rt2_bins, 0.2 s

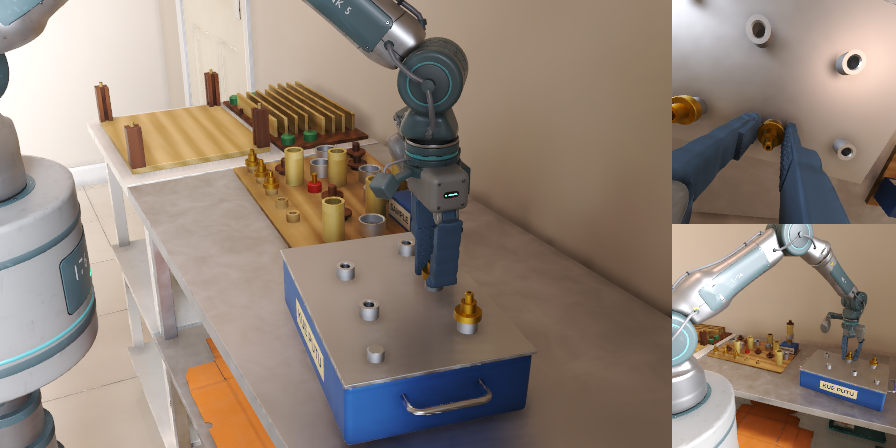R 658 -215 113, 2 1 -100, -17 99 0, 30. Base. Camera 456 -1042 572, 9 90 -43, 99 -10 -1

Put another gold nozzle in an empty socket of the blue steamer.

0 128 128 128 128 128 128 138 128 128 128
